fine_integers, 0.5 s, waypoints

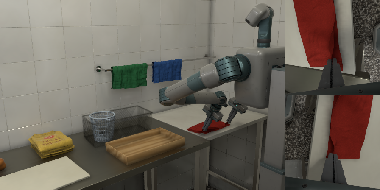R 462 -255 36, 43 4 -90, 90 10 43, 2. L 442 7 38, 43 5 -90, -89 -10 -44, 2. Base. Camera -841 1286 710, 83 -51 -24, -53 -85 -2
46203,-25472,3630,18738,20837,4742,177,44243,693,3786,-20650,18512,-4246,243,0,0,0

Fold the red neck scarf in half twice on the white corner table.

46067,-25458,3259,18715,20821,4752,0,44392,858,3448,-20656,18515,-4243,553,-2,9,-3
